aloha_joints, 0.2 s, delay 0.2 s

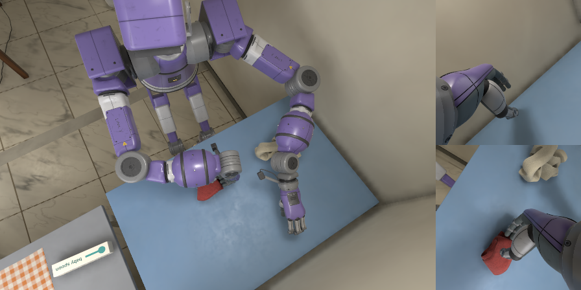R joints 100 10 -88 87 72 -89 -14, 446 22 837, 2 -61 -80, -1 80 -61, 32, tips 15 23 124, 21 70 125, 4 70 125, -12 71 122. L joints 94 47 -81 89 18 -37 66, 689 189 893, 43 -7 -90, -89 14 -44, 53, tips 15 -13 124, 21 -80 125, 4 -80 125, -13 -81 122. Torso joints 405. Base. Camera 650 -65 1785, -33 14 -93, 37 93 1
[1.638, 0.820, -1.405, 1.561, 0.314, -0.641, 1.156, 0.55, 0.015, -0.013, 0.124, 0.021, -0.080, 0.125, 0.004, -0.080, 0.125, -0.013, -0.081, 0.122, 1.751, 0.171, -1.528, 1.519, 1.258, -1.548, -0.245, 0.33, 0.015, 0.023, 0.124, 0.021, 0.070, 0.125, 0.004, 0.070, 0.125, -0.012, 0.071, 0.122, 0.405, 0.000, 0.000, 0.000]

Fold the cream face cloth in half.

[1.638, 0.819, -1.405, 1.562, 0.314, -0.642, 1.157, 0.55, 0.015, -0.012, 0.124, 0.021, -0.081, 0.125, 0.004, -0.080, 0.125, -0.013, -0.081, 0.121, 1.794, 0.092, -1.487, 1.501, 1.294, -1.613, -0.199, 0.33, 0.015, 0.023, 0.124, 0.021, 0.071, 0.126, 0.004, 0.070, 0.125, -0.012, 0.070, 0.122, 0.405, 0.000, 0.000, 0.000]
